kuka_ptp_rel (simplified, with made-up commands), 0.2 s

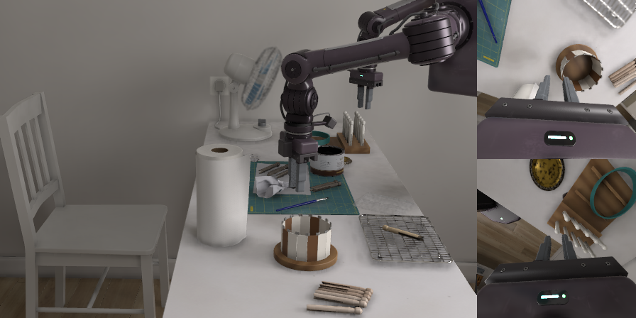R joints 109 46 -126 103 -66 9 67, 475 -241 173, 0 1 -100, 98 -21 0, 22. L joints 81 111 -97 105 -74 -1 -37, 255 559 156, 1 0 -100, -86 52 -1, 25. Torso joints 755. Base. Camera -503 1811 687, 57 -76 -31, -80 -60 0

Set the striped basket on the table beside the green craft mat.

R: PTP_REL {A1 0.14, A2 0.77, A3 -0.23, A4 0.00, A5 -0.07, A6 -0.21, A7 -1.69}
L: PTP_REL {A1 -4.08, A2 0.74, A3 2.31, A4 -1.55, A5 1.52, A6 1.87, A7 -2.73}
